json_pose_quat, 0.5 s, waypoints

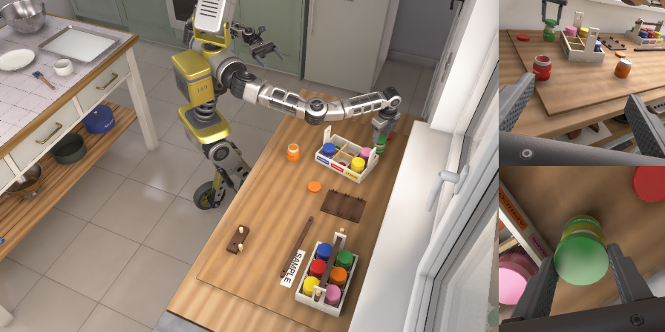R 484 -574 100, 0 0 -100, 100 5 0, 50. L 335 7 204, 3 -99 -17, -100 -3 0, 90. Base. Camera -582 -1406 1328, 32 59 -74, 86 -51 -4
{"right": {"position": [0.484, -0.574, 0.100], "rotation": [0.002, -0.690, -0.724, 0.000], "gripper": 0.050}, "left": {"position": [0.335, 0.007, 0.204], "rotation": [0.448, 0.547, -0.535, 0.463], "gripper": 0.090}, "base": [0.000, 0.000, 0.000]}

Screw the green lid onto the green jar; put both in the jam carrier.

{"right": {"position": [0.485, -0.575, 0.078], "rotation": [-0.001, -0.690, -0.724, 0.000], "gripper": 0.040}}
